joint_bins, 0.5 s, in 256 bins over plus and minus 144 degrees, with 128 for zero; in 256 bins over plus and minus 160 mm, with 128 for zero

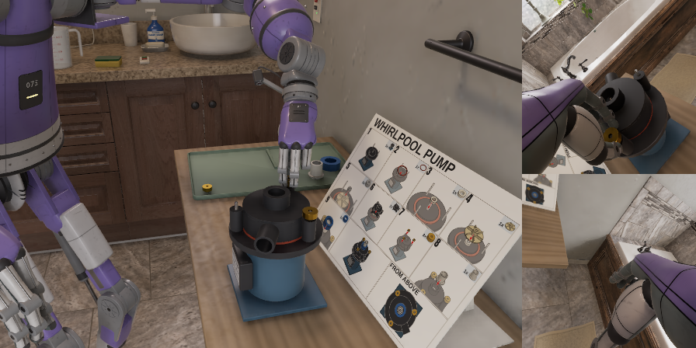R joints 16 27 25 130 36 -94 1, 391 -344 222, 0 0 -100, 100 0 0, 96, tips 15 -12 123, 21 106 124, 4 106 125, -13 107 122. L joints 111 45 -111 88 114 -36 -39, 533 130 205, 0 0 -100, -39 92 0, 18, tips 16 -29 124, 24 -62 125, 6 -62 125, -10 -43 56. Torso joints 470. Base. Camera 828 -572 596, -40 80 -45, 89 45 1

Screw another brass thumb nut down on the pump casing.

128 128 128 128 128 128 128 255 128 128 128 128 128 128 128 128 128 128 128 128 132 128 122 132 119 134 146 58 130 140 131 129 121 129 128 122 130 128 128 128 128 128 128 128
